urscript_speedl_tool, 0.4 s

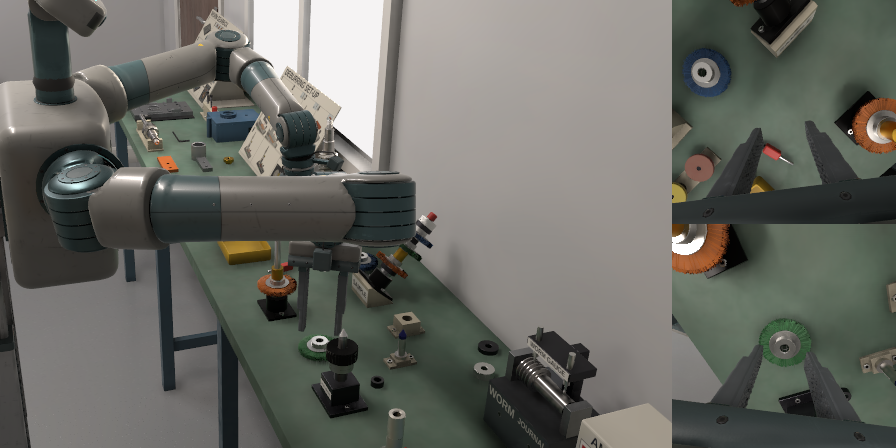R 10 825 1301, -2 98 -17, 99 0 -14, 56. L -30 793 1570, 9 100 -3, -26 -1 -97, 56. Base. Camera 1730, 2 43 90, 100 -5 0

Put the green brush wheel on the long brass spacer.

speedl(in_tool([0.000, 0.000, 0.000, 0.00, 0.00, 0.00]), a=5) # right
rq_move(144) # right
speedl(in_tool([0.147, -0.160, 0.061, 0.05, 0.11, -0.41]), a=5) # left
rq_move(142) # left
set_base([0.000, 0.000, 0.000])
